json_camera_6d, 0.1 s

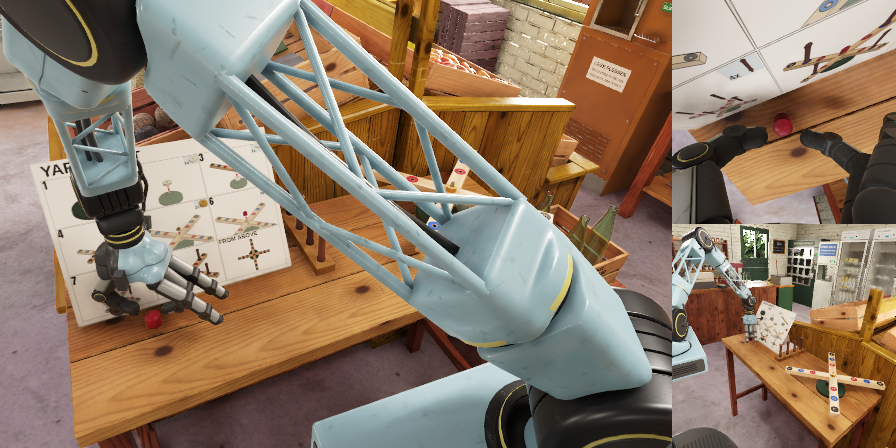R -338 160 849, -1 79 62, 100 -1 3, 39, tips 0 -32 158, 30 125 157, 0 30 160, -30 124 157. Base. Camera 705, 6 -78 -62
{"arm": {"position": [-0.338, 0.160, 0.849], "rotation": [-0.033, -0.617, 0.787, 0.999, -0.010, 0.034], "gripper": 0.039, "thumb": [0.000, -0.032, 0.158], "index": [0.030, 0.125, 0.157], "middle": [0.000, 0.030, 0.160], "ring": [-0.030, 0.124, 0.157]}, "base": [0.000, 0.000, 0.000]}

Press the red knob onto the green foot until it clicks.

{"arm": {"position": [-0.338, 0.173, 0.860], "rotation": [-0.033, -0.617, 0.786, 0.999, -0.009, 0.035], "gripper": 0.039, "thumb": [0.000, -0.032, 0.158], "index": [0.030, 0.124, 0.158], "middle": [0.000, 0.030, 0.160], "ring": [-0.030, 0.124, 0.157]}, "base": [0.000, 0.000, 0.000]}
